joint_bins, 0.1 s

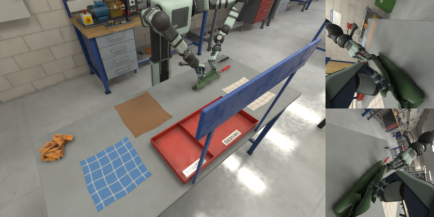R joints 109 22 33 117 -3 10 -117, 413 -22 84, 34 5 -94, -16 99 -1, 0, tips 11 35 105, 19 45 106, 2 45 106, -11 38 102. L joints 110 47 28 131 0 22 -123, 387 131 87, 34 6 -94, -17 98 0, 0, tips 10 -34 104, 18 -40 105, 5 -42 106, -11 -38 102. Torso joints 837. Base. Camera 1059 -794 770, -57 39 -72, 58 82 -1

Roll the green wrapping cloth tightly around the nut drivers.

127 129 127 130 126 132 125 0 128 128 128 128 128 128 128 128 128 128 128 128 125 128 127 130 125 132 124 0 128 128 128 128 128 128 128 128 128 128 128 128 128 128 128 128
